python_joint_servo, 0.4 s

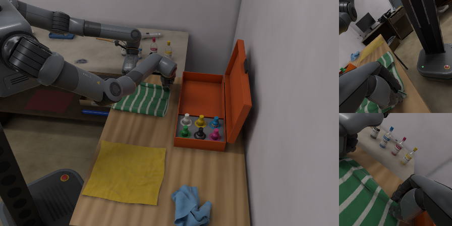R joints 42 17 -32 56 52 -51 -26, 690 -95 17, 0 1 -100, 69 72 1, 3, tips 17 35 123, 24 57 125, 6 52 125, -13 40 67. L joints 54 15 -47 47 86 -89 -104, 562 54 17, 0 -1 -100, 68 73 0, 5, tips 16 -33 125, 24 -56 125, 6 -53 125, -13 -40 67. Torso joints 724. Base. Camera -104 -1124 1027, 46 58 -67, 80 -60 4
right.servo_j([0.726, 0.297, -0.564, 0.986, 0.902, -0.887, -0.453])
right.gripper.move(0.003)
right.move_thumb(0.017, 0.035, 0.123)
right.move_index(0.024, 0.057, 0.125)
right.move_middle(0.006, 0.052, 0.125)
right.move_ring(-0.013, 0.040, 0.067)
left.servo_j([0.942, 0.267, -0.821, 0.813, 1.508, -1.551, -1.817])
left.gripper.move(0.005)
left.move_thumb(0.016, -0.033, 0.125)
left.move_index(0.024, -0.056, 0.125)
left.move_middle(0.006, -0.053, 0.125)
left.move_ring(-0.013, -0.040, 0.067)
torso.move(0.724)
base.move(0.000, 0.000, 0.000)

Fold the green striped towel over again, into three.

right.servo_j([0.734, 0.292, -0.564, 0.964, 0.911, -0.882, -0.465])
right.gripper.move(0.000)
right.move_thumb(0.017, 0.036, 0.124)
right.move_index(0.023, 0.047, 0.124)
right.move_middle(0.006, 0.047, 0.125)
left.servo_j([0.944, 0.261, -0.822, 0.796, 1.509, -1.549, -1.827])
left.gripper.move(0.000)
left.move_thumb(0.017, -0.045, 0.123)
left.move_index(0.023, -0.048, 0.124)
left.move_middle(0.006, -0.047, 0.125)
